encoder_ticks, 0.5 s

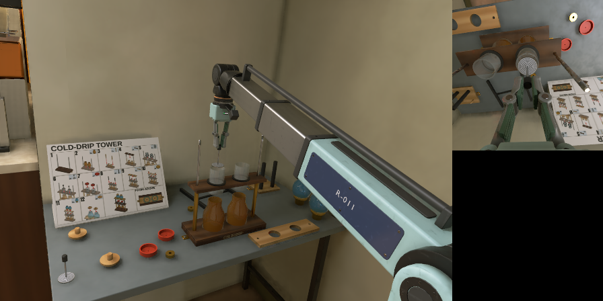R joints 5 102 170 170 0 -102 0, 829 -72 1108, 0 0 -100, 9 100 0, 12. Torso joints 674. Camera -78 466 1433, 81 -50 -32, -50 -86 9
2108,3213,170,170,2049,884,2047,12,674

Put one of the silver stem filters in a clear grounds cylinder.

2108,3185,166,166,2049,912,2048,0,673
